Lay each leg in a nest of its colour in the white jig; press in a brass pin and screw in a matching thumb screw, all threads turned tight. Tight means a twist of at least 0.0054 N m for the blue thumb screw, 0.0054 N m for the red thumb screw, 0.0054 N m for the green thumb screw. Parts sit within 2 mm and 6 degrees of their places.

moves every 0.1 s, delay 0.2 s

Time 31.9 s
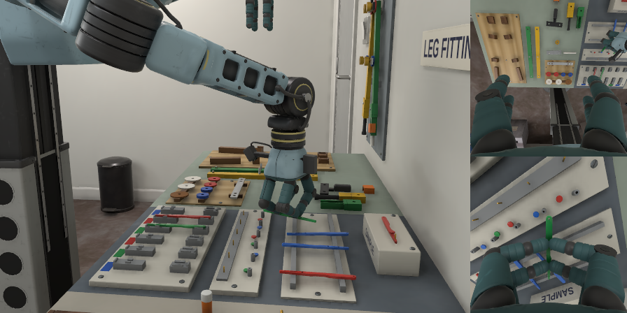C513 R517575437501600500572500569000t519493609i519508610m481507610r481493609e457493397 L512485519500600500488500401112t519566631i519434631m481434631r481566631e482444589

R455498481500564501500
R455499481500563501500
R455499481500563500500i500490492m500489491
R455499480500564500500
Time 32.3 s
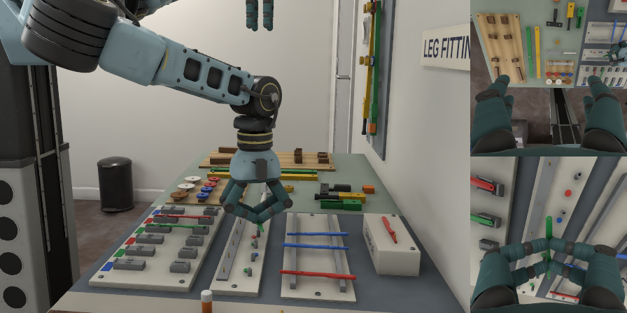C513 R503574430500600500600500502000t519493609i519508610m481507610r481493609e445493386 L513486519500600500488500401112t519566631i519434631m481434631r481566631e482444589

R456500480500564501500e465489481
R456501481500564501500
R456502481500563501500
R456502481500563500500
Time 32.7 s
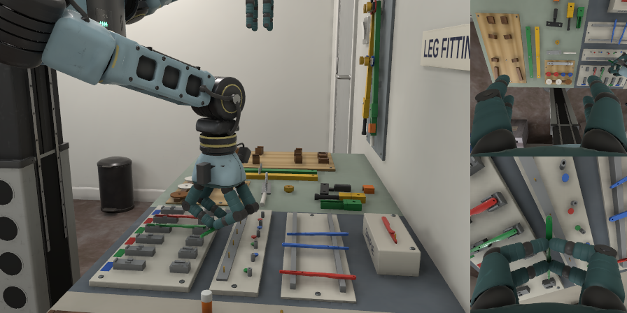C513 R488574423500600500574500433000t519493609i519508610m481507610r481493609e432490379 L512485519500600500488500401112t519566631i519434631m481434631r481566631e482444589

R457504482500562500500
R461507484500555501500
R469510487500545501500
R480508492500529501500
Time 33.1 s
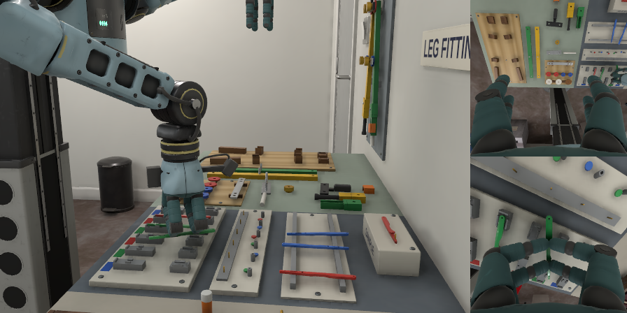C513 R473576417500600500512500401000t519493609i519508610m481507610r481493609e420485375 L512485519500600500488500401112t519566631i519434631m481434631r481566631e482444589

hold
hold
hold
hold
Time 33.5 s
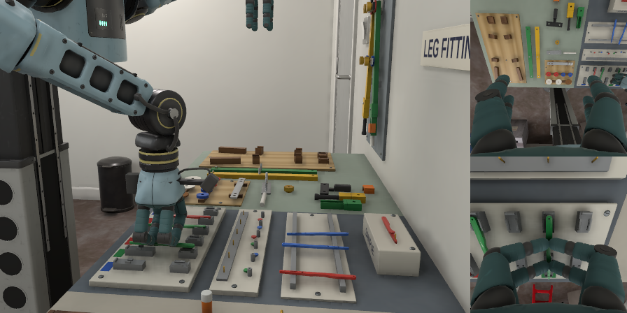C513 R469578415499600500487500401000t519493609i519508610m481507610r481493609e417483374 L513486519500600500488500401112t519566631i519434631m481434631r481566631e482444589

R499501501500499500500
R499502501
R499503501
R499503501499499499500
R498503501i500489491m500489490r500508495
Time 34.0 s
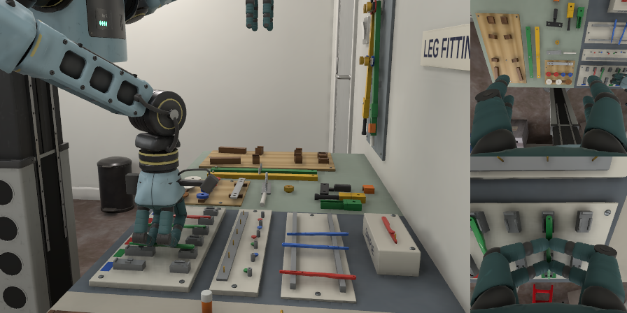C513 R469578415499600500487500401000t519493609i519508610m481507610r481493609e418484374 L512485519500600500488500401112t519566631i519434631m481434631r481566631e482444589

R498503501
R498502501
R498500501t500505496i500492493m500491492r500506496
R498500501t500502499i500497498m500497498r500502499
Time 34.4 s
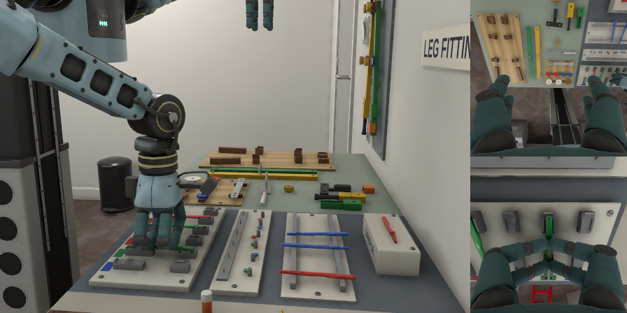C513 R468580415500600499488499401000t519493609i519508609m481507610r481493609e418484374 L513486519500600500488500401112t519566631i519434631m481434631r481566631e482444589

Rt500499500i500501500m500501500r500499500
Rt500497500i500504500m500504500r500497500
Rt500494500i500506500m500506500r500494500
Rt500493500i500506500m500506500r500494500
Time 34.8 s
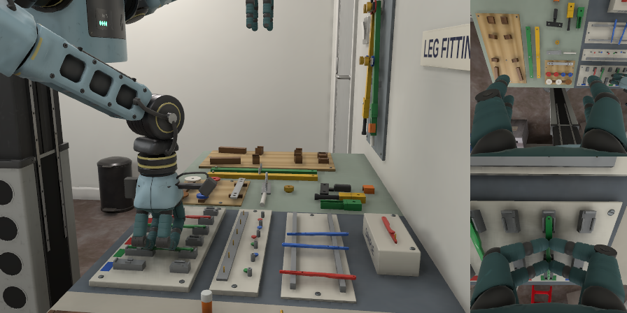C513 R468580415500600500488500401000t519493609i519508609m481508610r481493610e418484374 L513486519500600500488500401112t519566631i519434631m481434631r481566631e482444589

hold
Rt500498500
hold
hold
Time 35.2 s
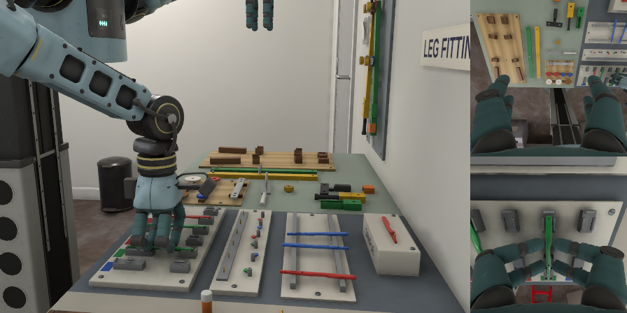C513 R468580415500600500488500401012t519486609i519514609m481514610r481486610e418484374 L513486519500600500488500401112t519566631i519434631m481434631r481566631e482444589

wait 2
R507493501500488500500t500499500i500501500m500501500r500499500
R516488501500475500500
R528487502500458500500
R536491503500447500500e524508505
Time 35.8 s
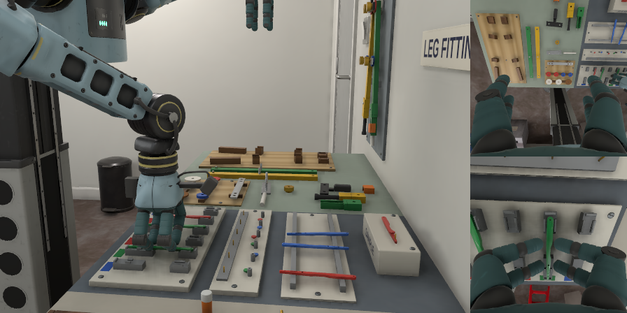C513 R470578415500600500500500400013t519485609i519515609m481515610r481486610e418484374 L512485519500600500488500401112t519566631i519434631m481434631r481566631e482444589

R541495503500440500500m500500499
R543496503500437500500
R543497503500436500500
R542497503500436500500
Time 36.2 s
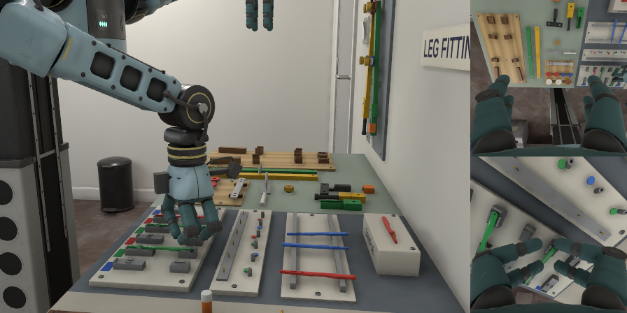C513 R483576416500600500561500421014t519485609i519515609m481515609r481485610e427487377 L513486519500600500488500401112t519566631i519434631m481434631r481566631e482444588

R542498504500436500500
R543498503500436499500e534505516
R543499503500436499500
R543499503500436499500
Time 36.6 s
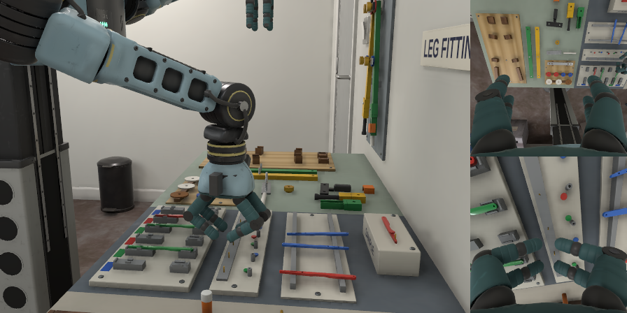C513 R498576417499600500599501483014t519485609i519515609m481515609r481485610e437490381 L512485519500600500488500401112t519566631i519434631m481434631r481566631e482444589

R542500503500435499500
R542500504500435499500
R542500503500436499500
R542501503499437499500
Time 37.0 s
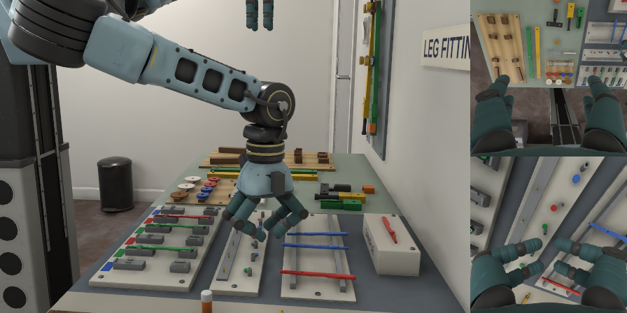C513 R515576418499600501578500563014t519485609i519515609m481515609r481485610e448492388 L513486519500600500488500401112t519566631i519434631m481434631r481566631e482444589

R538504503499442499500
R532506503500451499500e528503529
R520505502500468499500
hold
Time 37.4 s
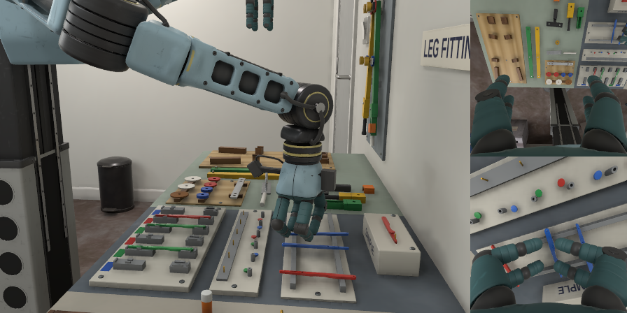C513 R527577419499600500529500596014t519485609i519515609m481515609r481485610e459493398 L513486519500600500488500401112t519566631i519434631m481434631r481566631e482444589

R502500500499494499500
hold
hold
hold
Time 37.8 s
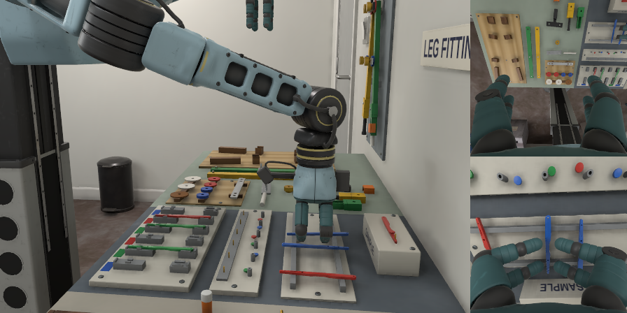C513 R529578419500600500515500599014t519485609i519515609m481515609r481485610e461493400 L512485519500600500488500401112t519566631i519434631m481434631r481566631e482444589

R500503500500501500500
R500506500500502500500
R500508500
R499508500t500505499i500495499m500495500r500506499
R499505500
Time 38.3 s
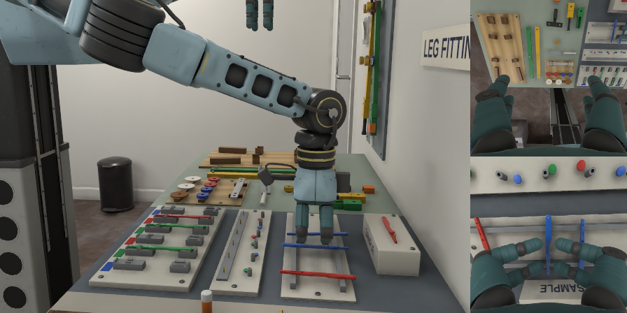C513 R530580419500600500516500599014t519485609i519515609m481515609r481485610e461494402 L513486520500600500488500401112t519566631i519434631m481434631r481566631e482444589

Rt500505500i500495500
Rt500505500i500495500m500495500r500505500
Rt500505500i500495500m500495500r500505500
Rt500505500i500495500m500495500r500505500
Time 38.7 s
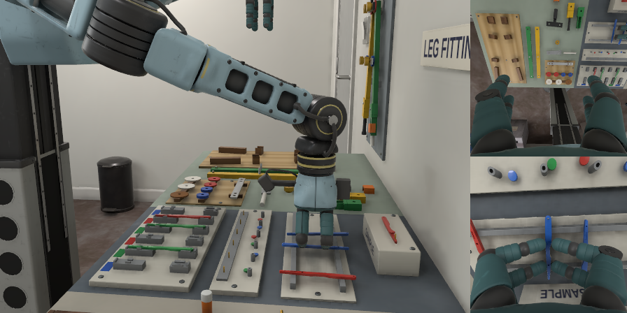C513 R530581419500600500517500599004t519490609i519511609m481510609r481491609e461495402 L513486519500600500488500401112t519566631i519434631m481434631r481566631e482444589

Rt500501500i500499500m500499500r500501500
Rt500502498i500496497m500496497r500504497
Rt500504496i500493494m500493494r500507494
Rt500506495i500491492m500491492r500509492
R498498500500501500500
R494492499500507500500
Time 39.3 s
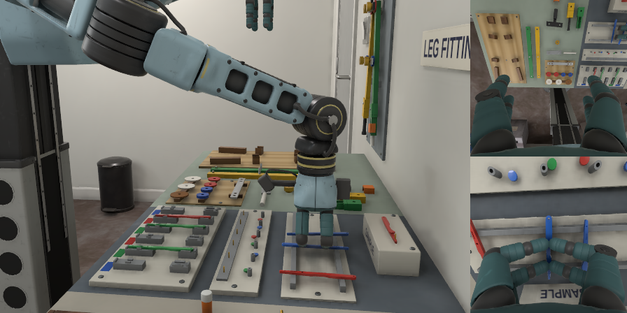C513 R530581419500600500517500599000t519493609i519508609m481508609r481493610e461495402 L513486520500600500488500401112t519566631i519434631m481434631r481566631e482444589

R488484498500516500500
R476482495500533500500m500491493
R464485492500549500500
R456489489500560500500e467492467
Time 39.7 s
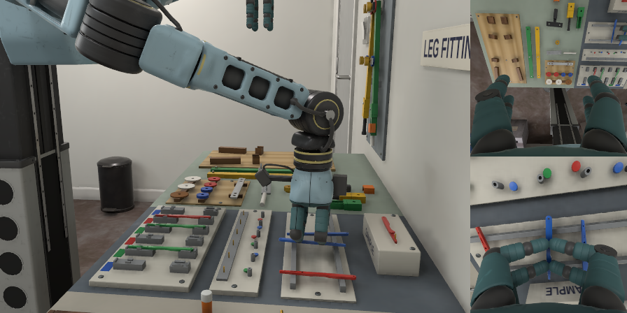C513 R526578418500600500533500594000t519493609i519508609m481508609r481493609e458493397 L513486520500600500488500401112t519566631i519434631m481434631r481566631e482444589

R453493489501565500500e465491469
R452495489501566500500
R452497489501567500500
R452497489500567501500
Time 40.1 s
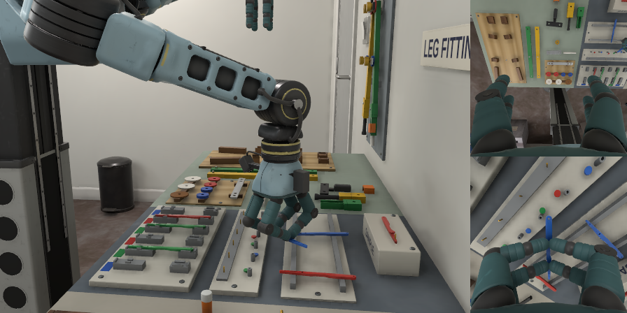C513 R512575414501600500587500549000t519493609i519508609m481508609r481493610e446490386 L512485519500600500488500401112t519566631i519434631m481434631r481566631e482444589

R453498489500567501500
R453499489500567501500
R453500490501567500500
R453500489500567500500
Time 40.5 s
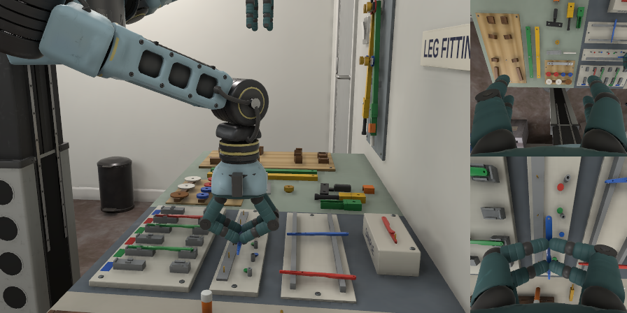C513 R496574410500600500596500473000t519493609i519508609m481508609r481493610e433488379 L513486519500600500488500401112t519566631i519434631m481434631r481566631e482444589

R453501489500566500500
R453502489500566501500
R454504490501565501500
R458507491501559500500
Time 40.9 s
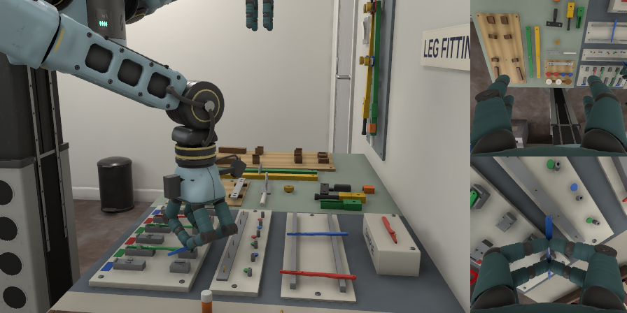C513 R480575406500600500549500413000t519493609i519508609m481508609r481493609e420483374 L512485519500600500488500401112t519566631i519434631m481434631r481566631e482444589

R465510493500549500500
R477508496500532500500
R489505499500516501500
hold
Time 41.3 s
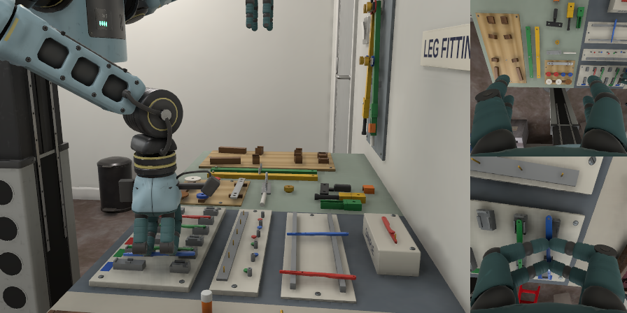C513 R468577403501600500492500400000t519493609i519508609m481508609r481493609e413478373 L512485519500600500488500401112t519566631i519434631m481434631r481566631e482444589

R499500501
hold
hold
hold
R499500501t500506494i500490491r500508493
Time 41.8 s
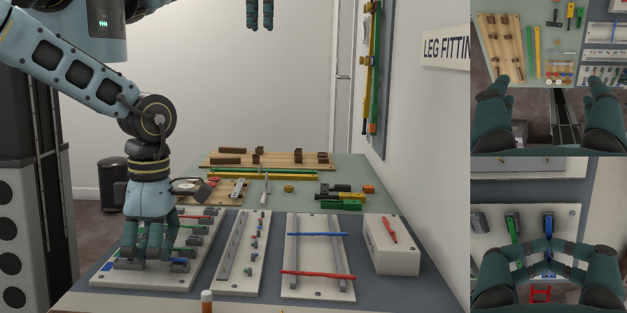C513 R467578403500600500487500401000t519493609i519508609m481508609r481493609e413478373 L513486519500600500488500401112t519566631i519434631m481434631r481566631e482444589

R498502501
R498503501
R498503501
R499502501500499499500
R499502501
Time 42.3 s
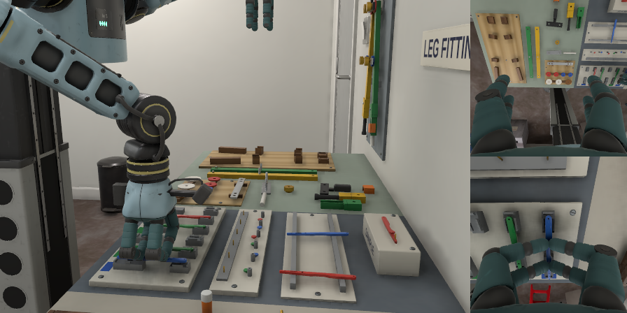C513 R467579403499600500487500401000t519493609i519508609m481508609r481493609e413479373 L513486519500600500488500401112t519566631i519434631m481434631r481566631e482444589

R498501501
Rt500505496i500493494m500494496r500506496
Rt500502499i500497498m500498499r500502499
Rt500499500i500501500m500501500r500499500
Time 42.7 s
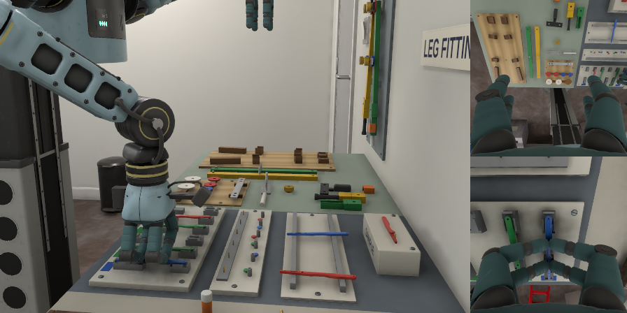C513 R467580403500600500488500401000t519493609i519508609m481508609r481493609e413479373 L513485519500600500488500401112t519566631i519434631m481434631r481566631e482444589

Rt500496500i500503500m500504500r500496500
Rt500494500i500506500m500506500r500494500
Rt500494500m500506500r500494500
hold
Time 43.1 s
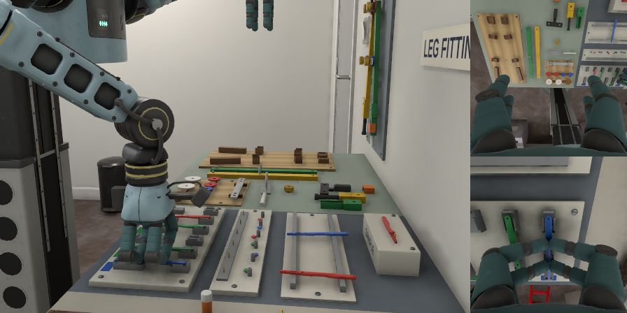C513 R466580403500600500488500401002t519491609i519509609m481509609r481491609e413479373 L513486519500600500488500401112t519566631i519434631m481434631r481566631e482444589

hold
hold
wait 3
R507493500500489500500t500499501i500501500m500501500r500499500
R516488498500476500500
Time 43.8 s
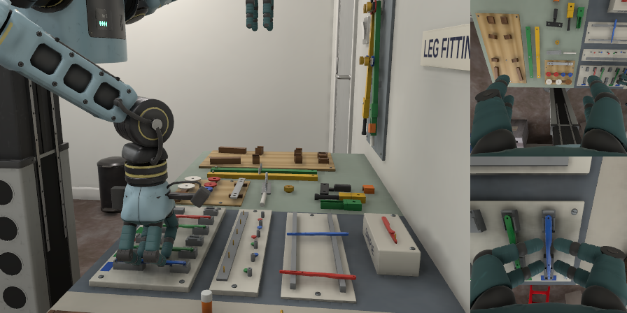C513 R466580403500600500488500401011t519486609i519514609m481514610r481486609e413479373 L513485519500600500488500401112t519566631i519434631m481434631r481566631e482444589

R528488497499459500500t500499500
R535491496499448500500i500501500e522509503
R541494495500440500500
R543496494500437500500
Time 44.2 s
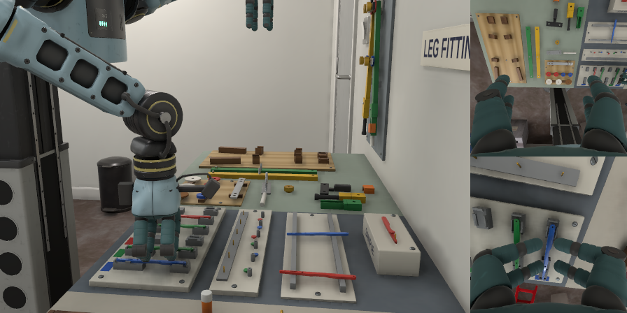C513 R473577402500600500519500402013t519485609i519515609m481515610r481485609e416480373 L512485519500600500488500401112t519566631i519434631m481434631r481566631e482444589

R543497494500436500500
R543497495500436499500
R543498495500437499500
R543498495500437499500
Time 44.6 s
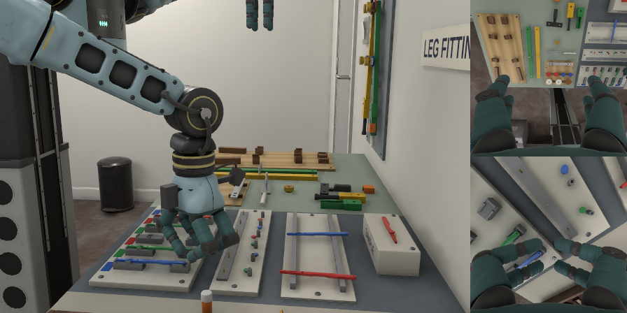C513 R487576400499600500579501439014t519485609i519515609m481515610r481485609e426485376 L513486519500600500488500401112t519566631i519434631m481434631r481566631e482444589

R543499495499436499500e534509514
R543499495499436499500e536508516
R543499494499436499500e536507518
R543499494499436499500e537509521
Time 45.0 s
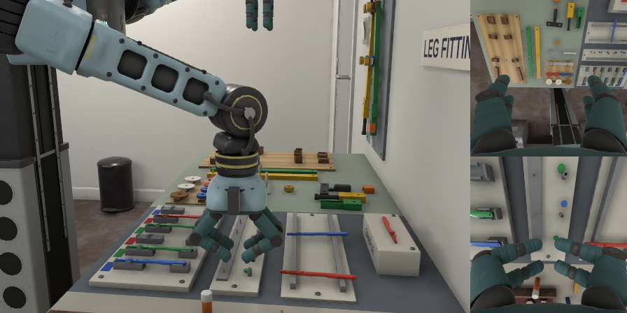C513 R504576398500600500598500518014t519485609i519515609m481515610r481485609e437488380 L513485519500600500488500401112t519566631i519434631m481434631r481566631e482444589

R543500494500436499500e537508524
R541502495500437500500e537507528
R538504496499443499500
R532506497499452499500
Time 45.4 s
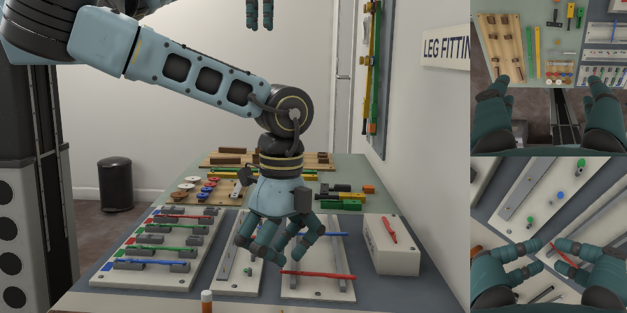C513 R517576396500600501567500574014t519485609i519515609m481515610r481485609e449491388 L513486519500600500488500401112t519566631i519434631m481434631r481566631e482444589

R520505498499469499500
R509503499499484499500
hold
hold
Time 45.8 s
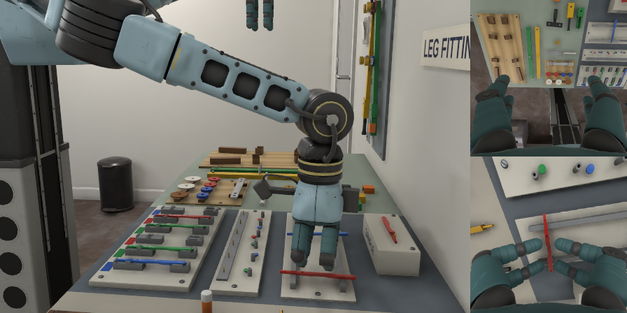C513 R528578395499600501522500598014t519485609i519515609m481515610r481485609e457493396 L513486519500600500488500401112t519566631i519434631m481434631r481566631e482444589

hold
hold
R498503501500500500500
R498506500500499500500
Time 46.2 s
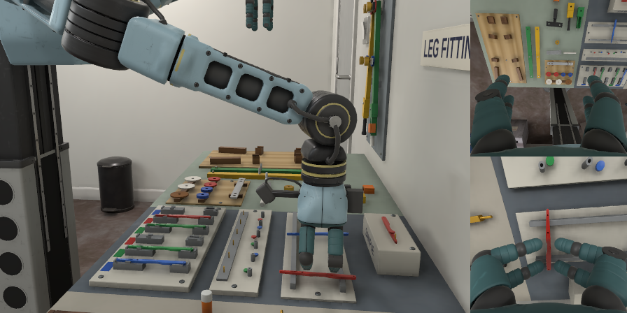C513 R528578395500600500519500598014t519485609i519515609m481515610r481485609e457493396 L512485519500600500488500401112t519566631i519434631m481434631r481566631e482444589

R498508500
R498507500
R499505501
R499502501
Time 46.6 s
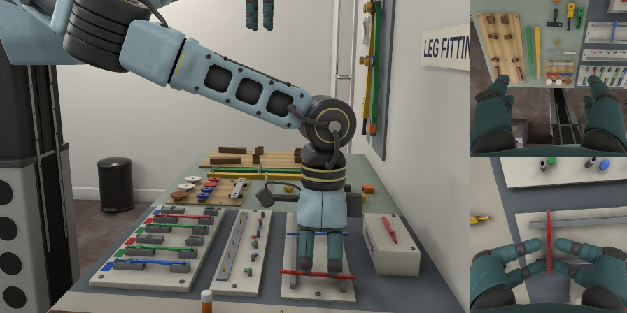C513 R528580395500600500518500598014t519485609i519515609m481515610r481485609e457494397 L513486519500600500488500401112t519566631i519434631m481434631r481566631e482444589

hold
Rt500505501i500495500m500494500r500505500
Rt500505501
Rt500505500i500495500r500505500
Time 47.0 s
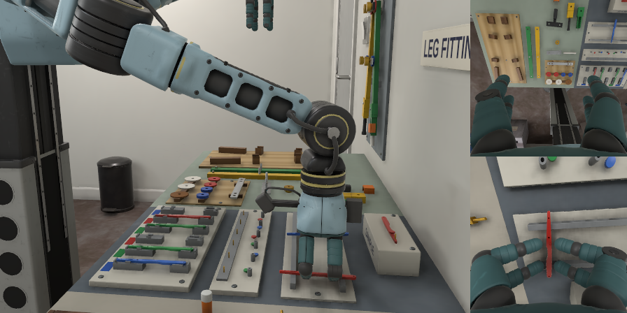C513 R528581395500600500518500598014t519485609i519515609m481515610r481485609e458494397 L513486519500600500488500401112t519566631i519434631m481434631r481566631e482444589

Rt500506500i500495500m500494500r500505500
Rt500506500i500495500m500494500r500505500
Rt500505500i500495500r500505500
Rt500501499i500499499m500498499r500502499
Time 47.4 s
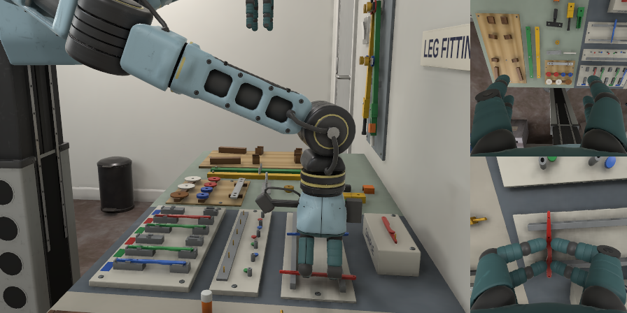C513 R528581395500600500518500598001t519492610i519509609m481508610r481491609e458494397 L513486519500600500488500401112t519566631i519434631m481434631r481566631e482444589

Rt500502496i500496495m500495495r500505495
Rt500503496i500495495
Rt500505497i500493496m500492495r500507495
R498498501i500493496m500492495r500508495
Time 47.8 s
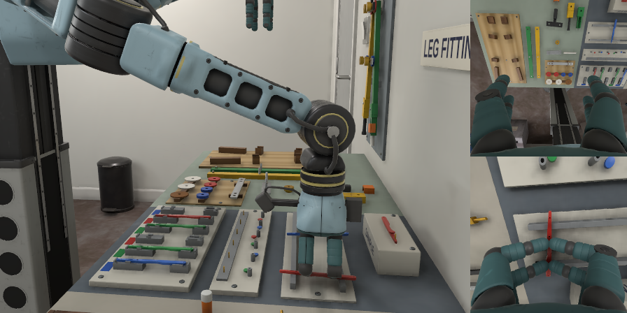C513 R528581395500600500518500598000t519493609i519508609m481507610r481492609e457494397 L513486519500600500488500401112t519566631i519434631m481434631r481566631e482444589

R495491503t500506496i500492495m500491494
R489484507i500491494r500509494
R474481515t500507495i500491493m500490492r500510493
R458484523500499500500
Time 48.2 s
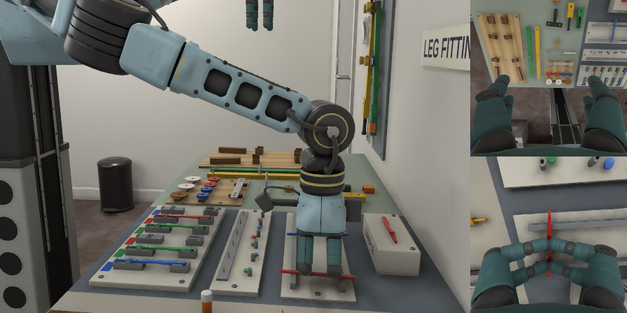C513 R527580395500600500518500598000t519493610i519508609m481507610r481493610e456493395 L513486519500600500488500401112t519566631i519434631m481434631r481566631e482444589

R445488530i500490492m500489491r500510492
R439492534500498501500
R437495536501498501500e464487477
R437497536501498501500
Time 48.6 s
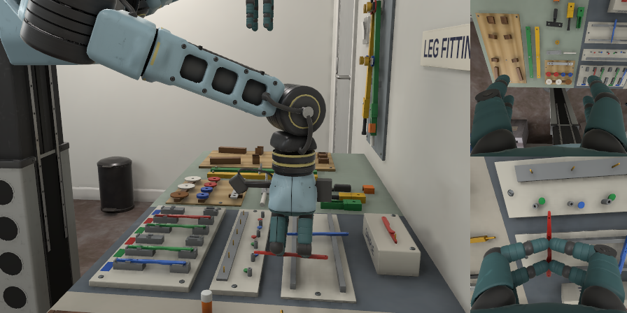C513 R514575402501600499517501598000t519493610i519508609m481507610r481493610e443489384 L512485519500600500488500401112t519566631i519434631m481434631r481566631e482444589

R437499536501498501500
R437500537
R438502536501499501500
R441504534501499501500
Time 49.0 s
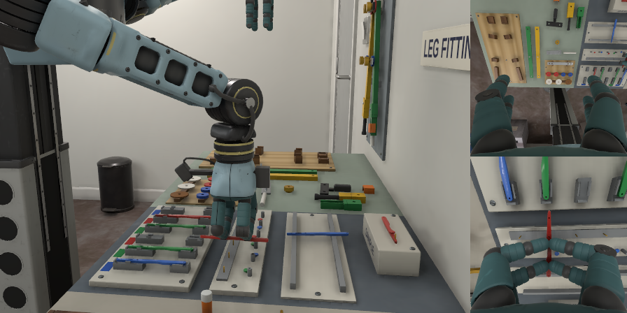C513 R493574414501600499515501599000t519493610i519508609m481507610r481493610e432486378 L513486519500600500488500401112t519566631i519434631m481434631r481566631e482444589

R451508528
R462511522501499501500
R477509513
hold
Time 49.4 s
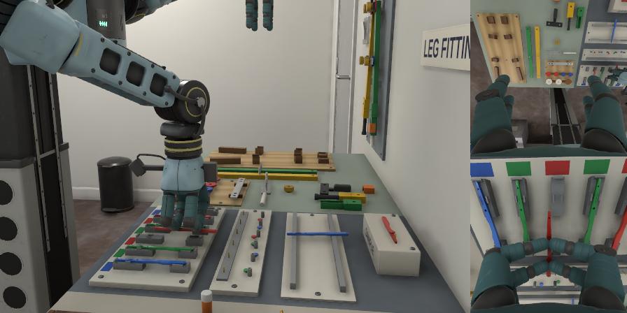C513 R474576424501600500514500599000t519493610i519508609m481507610r481493610e426486376 L512485519500600500488500401112t519566631i519434631m481434631r481566631e482444589

hold
hold
hold
R499502500500499500500
